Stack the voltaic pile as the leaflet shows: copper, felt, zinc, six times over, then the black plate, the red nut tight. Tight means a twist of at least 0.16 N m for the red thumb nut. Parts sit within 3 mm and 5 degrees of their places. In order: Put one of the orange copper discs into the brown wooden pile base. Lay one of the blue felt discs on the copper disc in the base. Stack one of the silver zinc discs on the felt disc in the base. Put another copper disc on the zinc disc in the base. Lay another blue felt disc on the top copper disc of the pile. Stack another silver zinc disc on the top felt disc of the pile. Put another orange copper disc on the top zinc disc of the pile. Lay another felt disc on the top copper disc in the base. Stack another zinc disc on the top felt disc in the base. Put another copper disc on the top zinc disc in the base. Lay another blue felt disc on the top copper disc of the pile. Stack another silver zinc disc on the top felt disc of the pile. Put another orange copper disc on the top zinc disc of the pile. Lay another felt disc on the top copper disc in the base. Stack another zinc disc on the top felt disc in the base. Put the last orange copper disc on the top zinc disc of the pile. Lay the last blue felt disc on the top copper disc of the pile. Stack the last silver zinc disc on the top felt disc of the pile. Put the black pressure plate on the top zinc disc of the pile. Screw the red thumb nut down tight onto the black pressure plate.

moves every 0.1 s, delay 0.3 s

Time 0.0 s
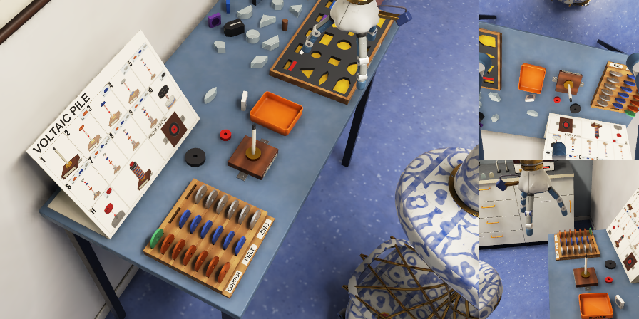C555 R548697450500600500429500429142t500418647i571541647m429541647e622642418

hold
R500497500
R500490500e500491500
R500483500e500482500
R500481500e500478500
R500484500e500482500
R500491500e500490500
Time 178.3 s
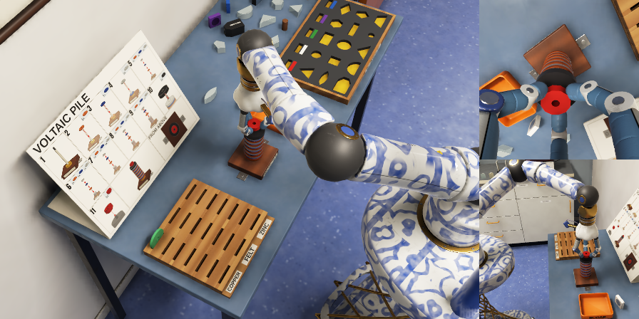C555 R501756451500600501401500514024t500478646i515508646m481511646e533681377

R499501501500550501500
R499501501500531500500
R499501500500511500500
hold
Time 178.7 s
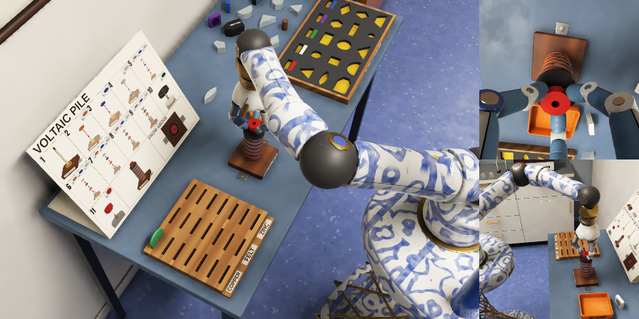C555 R501756452500600500442500581024t500479645i514509646m480511646e531687376

hold
R501501500500498500500t500509496i490495495m513493494
R502501500500496500500t500503499i497498499m505498499
R503501500500494500500t500499500i501500500m499500500
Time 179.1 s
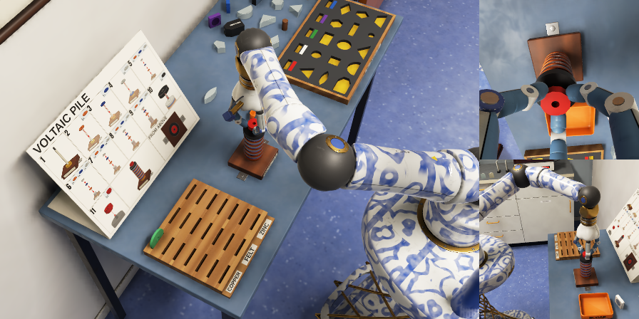C555 R500756452501600500458500591024t500478645i514509646m480511646e531688376

R503501500500491500500t500498500i501500500m499500500
R503501500500481500500t500498500i501500500m498501500
R502501500500470499500t500498500i501500499m498501500
R501500500500459499500t500497500i501501499m497502500e502494502
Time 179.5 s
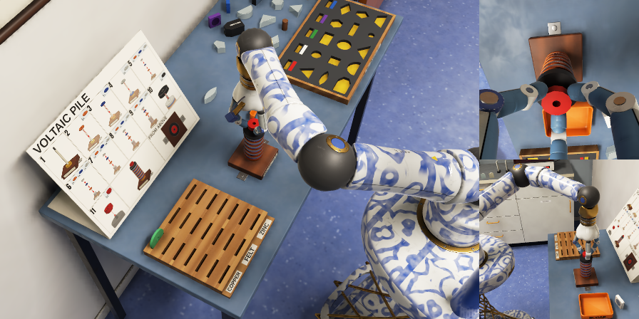C555 R501756452500600500452500588027t500477646i516510647m479511646e531688376

R500499500500450500500t500498500m499500500
R500499500500447500500t500500499
R501499500500446500500t500501500
R501500500500446499500i500499499
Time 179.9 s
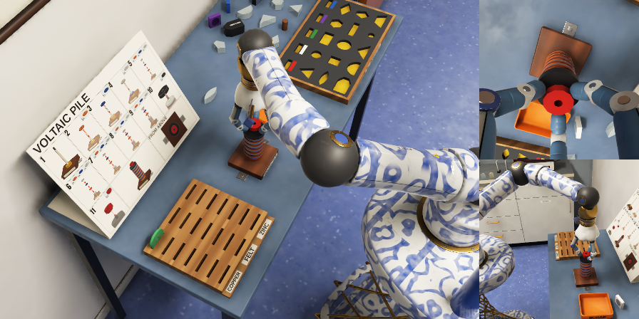C555 R501757452500600501415500553033t500474646i518512646m477513646e532685376

R500500500500446499500i500499500
R500499500500446500500
R501499500500446500500e506488506
R500499500500446500500
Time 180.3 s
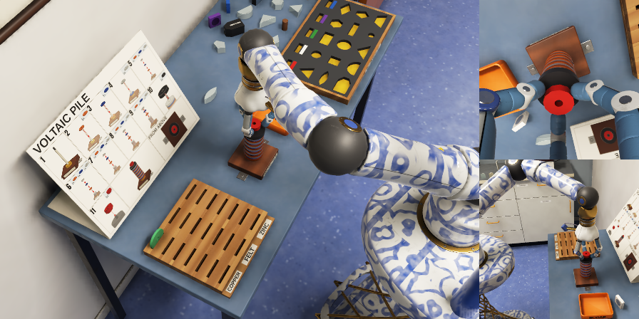C555 R502757452500600501404500474033t500475646i518512646m477512646e534679378

R500500500500446500500
R501500501500446500500
R501499501500446500500
R500499500500446500500
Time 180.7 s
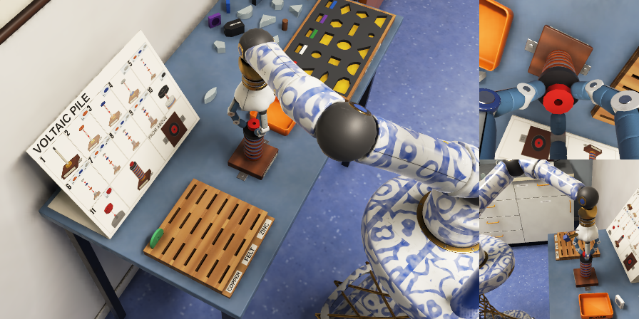C555 R501757452499600500454500411033t500475646i519512646m477512646e537673381

R500500500501446500500
R500500501501446500500
R500499500500446500500
R500499500500447500500
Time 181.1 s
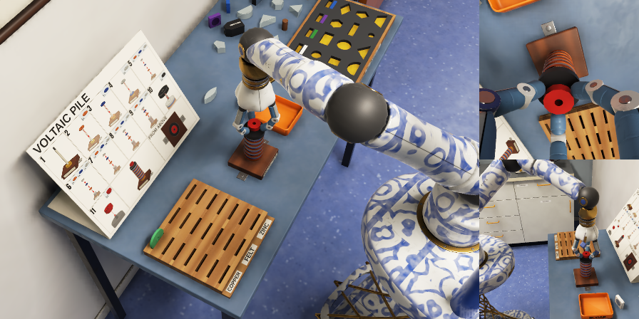C555 R501757452499600500535500406033t500475646i519512646m477512646e541667386

R500500500500446500500
R500500500500446500500
R500499500500446500500e507493510
R500499500500446500500
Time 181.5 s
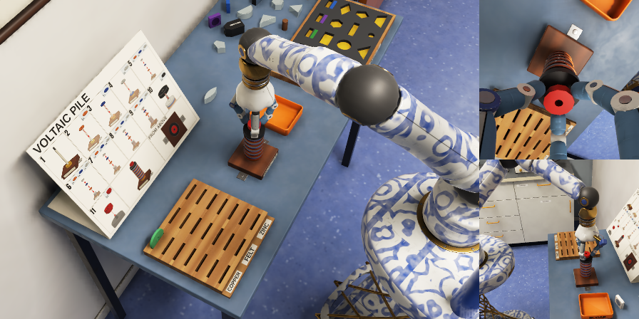C555 R502756452500600500592500462033t500475646i519512646m477512646e545662391

R500500500500446500500e503498505
R500500500499446500500e500501501
R500500499499446500500e500500501
R500500500500447500500e500499500
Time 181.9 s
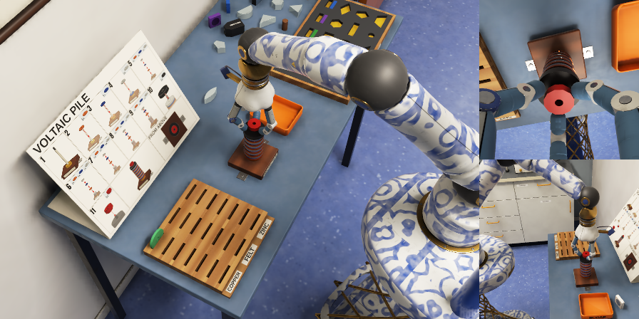C555 R502756452500600500586500552033t500475646i519512646m477512646e548658396

R500500500500447500500e499500498
R500500499500446500500
R501500500500447500500
R501499501500455500500e506496508
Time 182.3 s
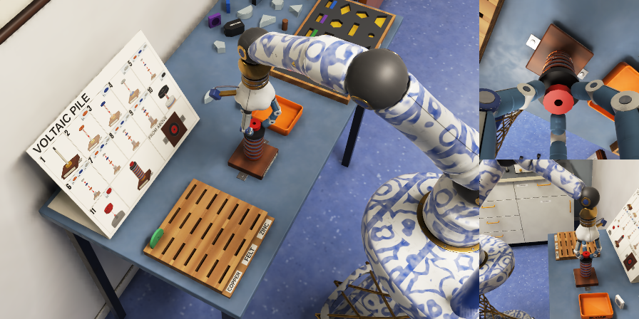C555 R501756452500600500531500595033t500475646i519512646m477512646e548658396

R500499500500463499500
R500500499499467499500e513492521
R501500500499477500500e517490525
Ri501500500m500501500
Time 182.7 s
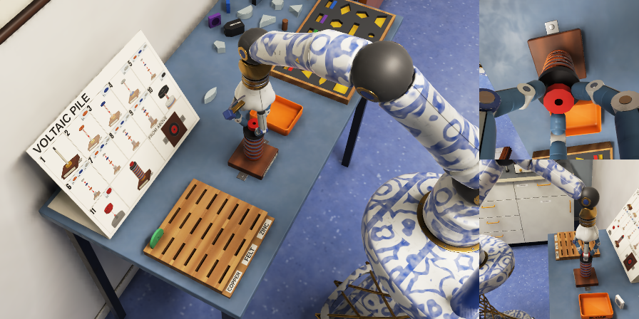C555 R501756452500600500459500591033t500475646i519513646m477512646e550657398

hold
hold
R500499500500502500500t500499501
R499498500500503500500t500503501i496498500m503499500
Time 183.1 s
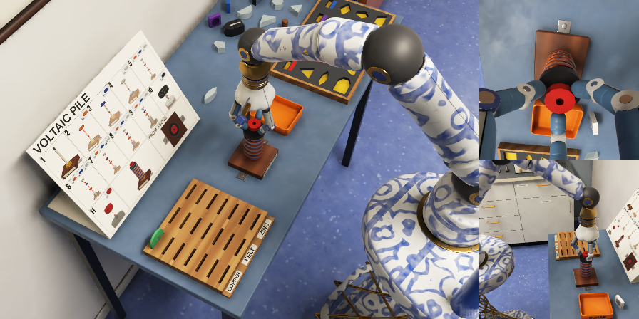C555 R502756452500600500436500577033t500475646i520512646m477512646e555654405

R499499499500504500500
R500500500500505500500t500504500i496498500m503498500
R501500500500507500500t500501500i501500500m503498501
R501500501500511500500i501500500m503498501
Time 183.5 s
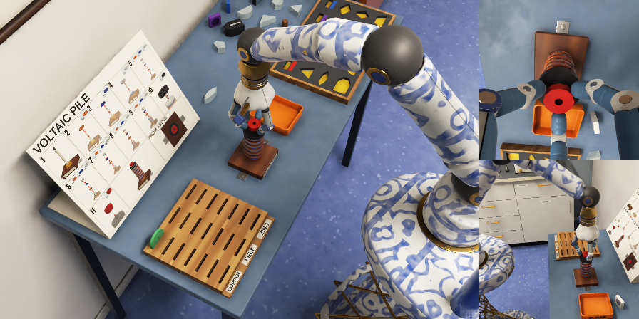C555 R501756452500600500438500579031t500476646i519511646m478512646e555654405

R500500501500522500500m501499500
R500500500500533500500t500505498i491496497m505497497
R500500500501543500500t500511496i485492494m511494494e489507483
R501500500501550500500t500514494i481490490m516490491e483511476
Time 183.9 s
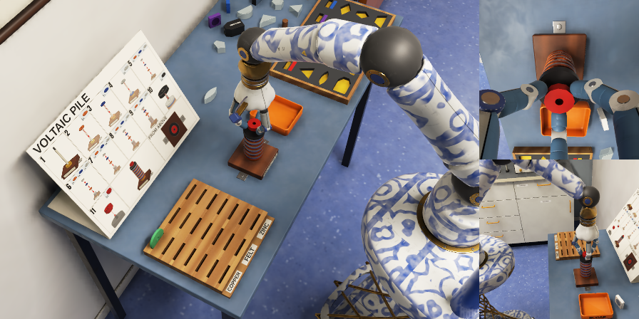C555 R501756452500600500451500587029t500477647i520511647m481511647e554654404

R501499500500553500500
R501499500500554500500t500511495m514490492
R501499500501554500500t500511495
R501499499501553500500i482492491
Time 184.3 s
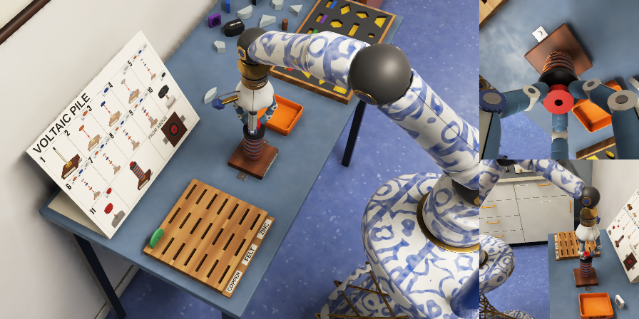C555 R501756452500600499527500596025t500480646i518509647m482511646e549658396

R500499499500553500500e490511486
R500499500500553500500
R500499500500553500500
R500499499500554500500
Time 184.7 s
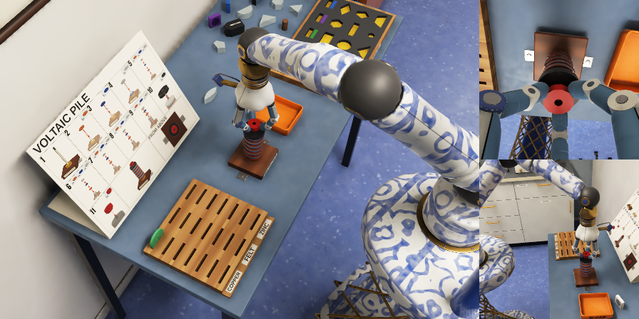C555 R501756452500600499584500555025t500480646i518509647m483511646e546661392

R500498499501554500500
R500498500501553500500
R500499500500553500500
R500498500500553500500
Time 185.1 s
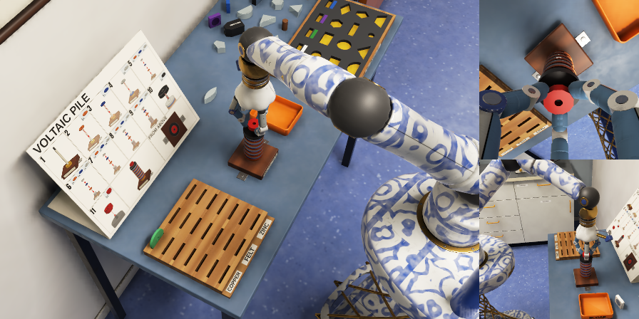C555 R502756452500600499597500476025t500480646i518509647m482511646e542666387

R499498500500553500500
R499499500500554500500
R499498500500554500500
R500498500500553500500
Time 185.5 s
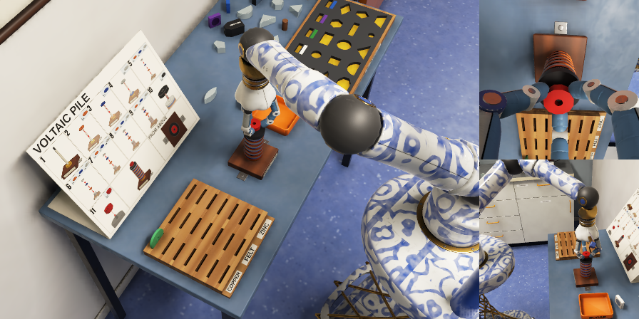C555 R502756452500600500549500413025t500480646i518510647m482511646e539671383

R500499501500553500500i481492490m513489492
R499498501500554500500
R499498501500554500500
R500499501501553500500
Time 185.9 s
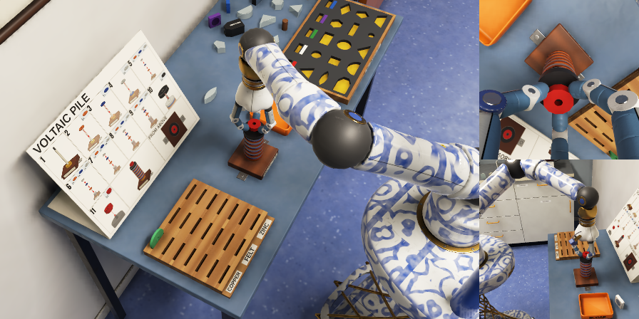C555 R502756452500600500470500405025t500480646i518509647m483511646e536676380

R500498501501553500500
R500498501500553501500
R500498502500554501500e494515498
R501498502500554500500
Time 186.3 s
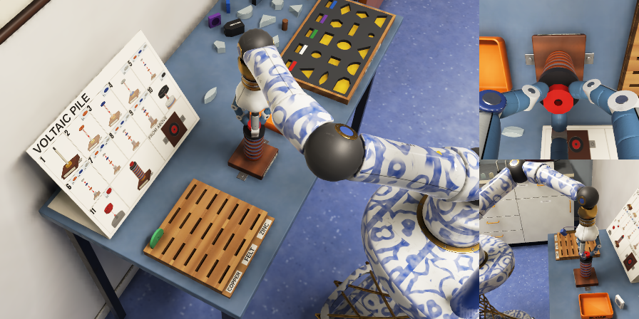C555 R502757452500600501410501456025t500479646i518510646m482510646e533682377

R501498501500553500500
R501498501500553500500e495516499
R501498501500554500500
R501498501500550500500
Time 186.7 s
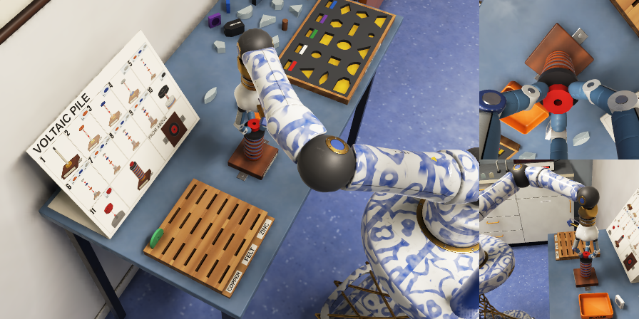C555 R501757452501600500407500536025t500479646i518510646m482510646e531688376

R502498501500531500500i482492491m514491493
hold
hold
hold
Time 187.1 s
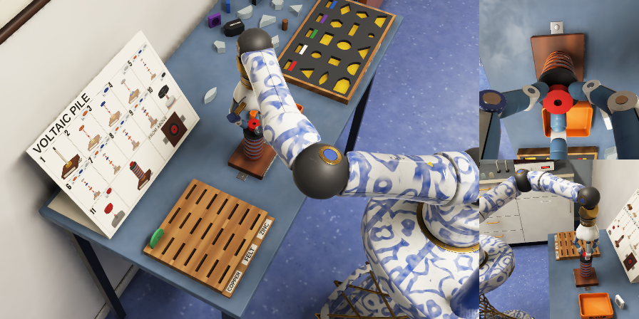C555 R501757452501600500456501590025t500479646i517510646m482510646e529694376

R501498501500498500500t500506498i491496496m508495497
R501498501500494500500t500501500i499500500m501500500
R502498500500485500500t500499500i501500500m499501500e500500499
R501499500500476500500t500499500i501501500m499501500
R501500500500463500500t500498499i501500499m498501499
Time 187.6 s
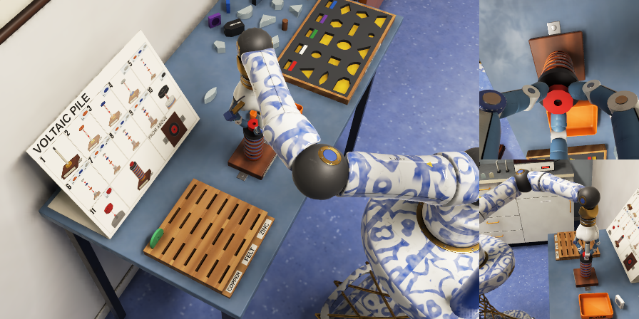C555 R501757452501600500459501591025t500479646i517510647m481510646e529694376

R501500501500452500500t500498499i502501499m498501499
R500499500500448500500t500495500i505503500m497502500
R500500500500447500500t500496501i505503500m497502501e503491500
R500500500500446500500
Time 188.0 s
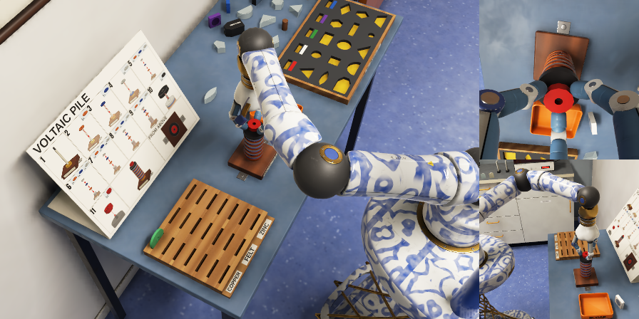C555 R502756452501600500429500570030t500476647i519511647m480511646e529692376

R500500500500446500500i501501500
R500499500500447500500m499501500
R500499499500447500500e504490502
R500500500501447500500
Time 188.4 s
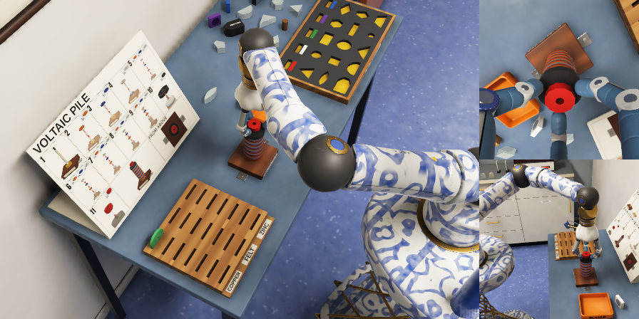C555 R502756452500600500400500497039t500472647i524514647m477513647e531687376

R500500500501447500500
R501500500500447499500
R501500500500447499500
R500499500500447500500e506488505
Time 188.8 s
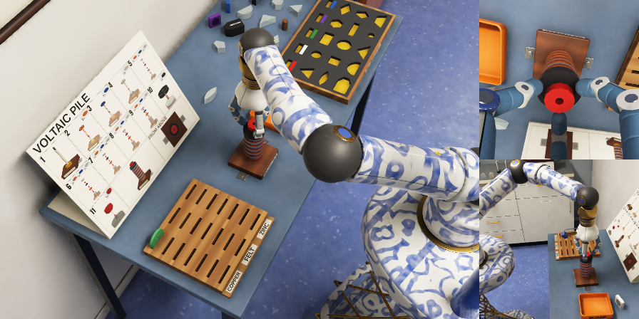C555 R501756452499600500434500425040t500472647i524514647m476514647e533682377

R500499500500447500500
R500500500500446500500
R500500500500447500500
R500499500500447500500
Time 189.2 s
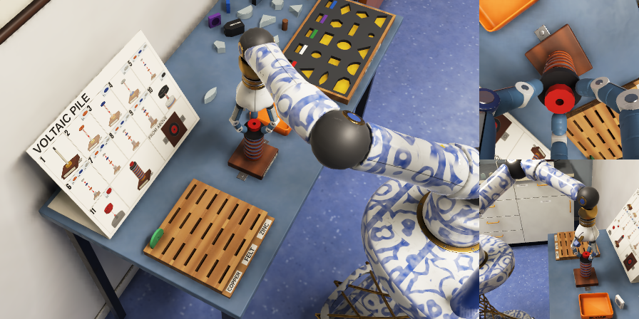C555 R502756452500600500509500400040t500472647i524514647m476514647e535676380

R500499500500447500500e507489507
R501500500500447500500
R500500500500447500500
R500500500500447500500
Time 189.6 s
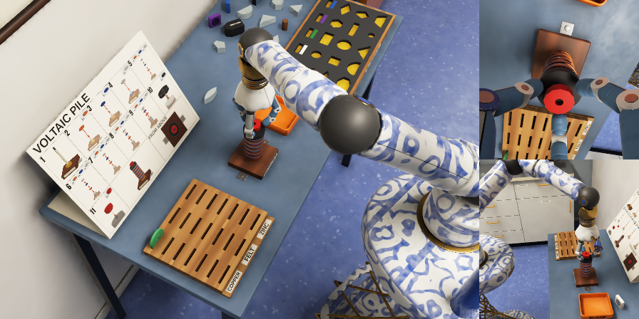C555 R501756452500600499579500439040t500472647i524514647m476514647e539670384

R500500500500447500500
R501500500500447500500
R500499500499447500500e507491510
R500499501499447500500
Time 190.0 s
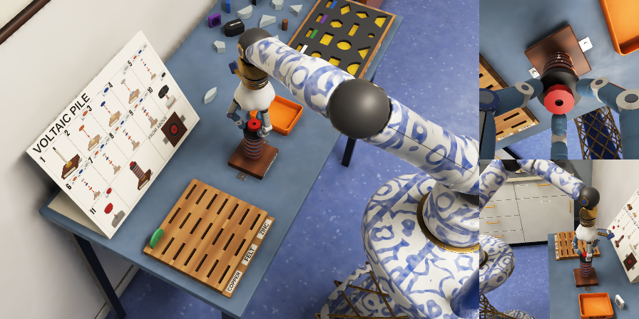C555 R501757452500600500599500515040t500472647i524514647m476514647e542665388

R500500500500447500500
R500500500500447500500
R501500500500447500500
R500500500499447500500
